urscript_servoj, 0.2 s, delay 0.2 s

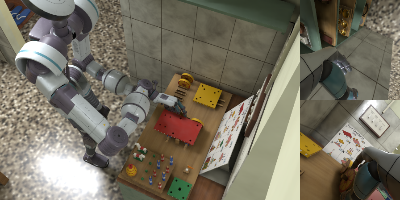R joints 73 23 -107 109 -9 -101 104, 639 11 908, 54 -22 -82, 82 -11 57, 50, tips 22 10 153, 21 106 155, 9 56 79. L joints -4 2 -17 106 133 99 156, 332 275 711, -44 83 -34, -71 -9 70, 56, tips 22 -19 153, 30 -96 155, 6 -96 154. Torso joints 559. Base. Camera 834 -949 2585, -19 50 -84, 95 31 -3
servoj([1.2823, 0.4072, -1.8620, 1.8946, -0.1650, -1.7686, 1.8125]) # right
rq_move(147) # right
set_thumb([0.022, 0.010, 0.153]) # right
set_index([0.021, 0.106, 0.155]) # right
set_middle([0.009, 0.056, 0.079]) # right
servoj([-0.0743, 0.0421, -0.2918, 1.8530, 2.3126, 1.7345, 2.7305]) # left
rq_move(134) # left
set_thumb([0.022, -0.019, 0.153]) # left
set_index([0.030, -0.096, 0.155]) # left
set_middle([0.006, -0.096, 0.154]) # left
set_torso([0.559])
set_base([0.000, 0.000, 0.0000])

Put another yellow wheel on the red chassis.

servoj([1.2803, 0.4089, -1.8619, 1.8956, -0.1713, -1.7673, 1.8195]) # right
rq_move(131) # right
set_thumb([0.022, 0.004, 0.153]) # right
set_index([0.021, 0.112, 0.155]) # right
set_middle([0.009, 0.056, 0.082]) # right
set_thumb([0.022, -0.020, 0.153]) # left
set_base([0.000, 0.000, -0.0001])
